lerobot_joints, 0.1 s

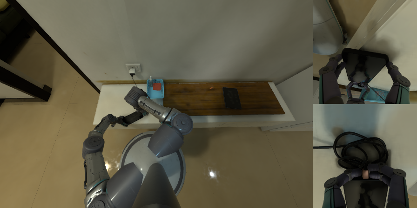R joints 94 -11 -9 88 -142 9 -16, 307 -184 0, -2 -7 -100, -98 21 0, 9, tips 0 -10 83, 8 9 83, -8 11 84. L joints 73 -4 47 44 -36 -41 -170, 354 -31 14, -13 -40 -91, 98 -22 -4, 72, tips 0 43 96, 8 -43 97, -8 -38 97. Torso joints 24. Camera 22 -43 830, 29 -30 -91, -72 -69 0
{"right_j1.pos": 93.7, "right_j2.pos": -10.6, "right_j3.pos": -8.8, "right_j4.pos": 88.1, "right_j5.pos": -141.9, "right_j6.pos": 9.1, "right_j7.pos": -15.7, "right_grip.pos": 11, "right_thumb_x.pos": 0.0, "right_thumb_y.pos": -10.3, "right_thumb_z.pos": 83.1, "right_index_x.pos": 7.6, "right_index_y.pos": 9.4, "right_index_z.pos": 82.7, "right_middle_x.pos": -7.6, "right_middle_y.pos": 11.3, "right_middle_z.pos": 84.0, "left_j1.pos": 72.6, "left_j2.pos": -4.1, "left_j3.pos": 46.6, "left_j4.pos": 43.5, "left_j5.pos": -35.8, "left_j6.pos": -41.4, "left_j7.pos": -169.5, "left_grip.pos": 87, "left_thumb_x.pos": 0.0, "left_thumb_y.pos": 43.0, "left_thumb_z.pos": 95.9, "left_index_x.pos": 7.6, "left_index_y.pos": -43.2, "left_index_z.pos": 96.9, "left_middle_x.pos": -7.6, "left_middle_y.pos": -38.1, "left_middle_z.pos": 96.8, "t1.pos": 24.3}

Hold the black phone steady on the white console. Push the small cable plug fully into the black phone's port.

{"right_j1.pos": 93.6, "right_j2.pos": -10.5, "right_j3.pos": -8.8, "right_j4.pos": 88.0, "right_j5.pos": -141.9, "right_j6.pos": 9.1, "right_j7.pos": -15.8, "right_grip.pos": 29, "right_thumb_x.pos": 0.0, "right_thumb_y.pos": -19.3, "right_thumb_z.pos": 84.1, "right_index_x.pos": 7.6, "right_index_y.pos": 18.4, "right_index_z.pos": 85.7, "right_middle_x.pos": -7.6, "right_middle_y.pos": 16.0, "right_middle_z.pos": 84.7, "left_j1.pos": 72.6, "left_j2.pos": -4.1, "left_j3.pos": 46.6, "left_j4.pos": 43.6, "left_j5.pos": -35.8, "left_j6.pos": -41.2, "left_j7.pos": -169.4, "left_grip.pos": 89, "left_thumb_x.pos": 0.0, "left_thumb_y.pos": 43.5, "left_thumb_z.pos": 95.9, "left_index_x.pos": 7.6, "left_index_y.pos": -42.6, "left_index_z.pos": 98.0, "left_middle_x.pos": -7.6, "left_middle_y.pos": -40.1, "left_middle_z.pos": 96.9, "t1.pos": 24.3}
